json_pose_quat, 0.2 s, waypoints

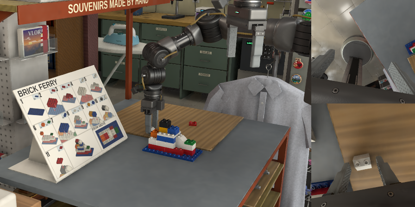R 488 -597 32, 0 0 -100, -65 -76 0, 51. L 458 5 427, 0 0 -100, 0 -100 0, 110. Base. Camera 992 965 639, -30 -91 -30, -95 30 3
{"right": {"position": [0.488, -0.597, 0.032], "rotation": [0.001, -0.937, 0.349, 0.000], "gripper": 0.051}, "left": {"position": [0.458, 0.005, 0.427], "rotation": [0.000, -1.000, 0.000, 0.000], "gripper": 0.110}, "base": [0.000, 0.000, 0.000]}

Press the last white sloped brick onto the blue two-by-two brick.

{"right": {"position": [0.489, -0.596, 0.027], "rotation": [0.001, -0.937, 0.349, -0.001]}, "left": {"position": [0.457, 0.005, 0.427]}, "base": [0.000, 0.000, 0.001]}
